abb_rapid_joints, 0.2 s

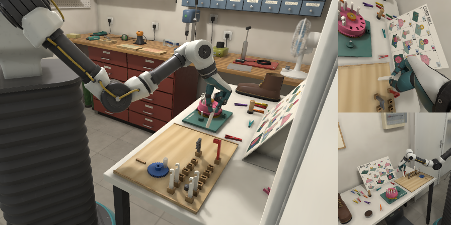R joints 33 14 87 -1 -93 4, 549 -368 165, -18 -13 -98, 96 -23 -15, 2, tips 16 35 124, 17 58 125, 7 45 63, -11 43 56, -22 42 51. Torso joints 459. Base. Camera -8 -953 535, 47 76 -45, 86 -51 5
MoveAbsJ [32.8,13.6,87.1,-0.6,-92.8,4.5], vmax, fine, tool0;
g_MoveTo 1.6;
Set_thumb [15.9,34.8,123.7];
Set_index [16.7,57.6,125.3];
Set_middle [6.7,45.1,62.9];
Set_ring [-10.5,42.7,55.9];
Set_little [-22.0,41.7,51.0];
Set_torso [458.7];
Set_base [0.0,0.0,0.0];

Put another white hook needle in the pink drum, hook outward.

MoveAbsJ [35.9,7.1,83.9,-2.3,-88.2,-4.8], vmax, fine, tool0;
g_MoveTo 0.0;
Set_thumb [18.2,49.9,118.6];
Set_index [18.8,42.1,119.4];
Set_middle [6.7,45.2,62.8];
Set_ring [-10.7,42.9,55.6];
Set_little [-21.6,41.7,51.0];
Set_base [-0.1,0.1,0.0];
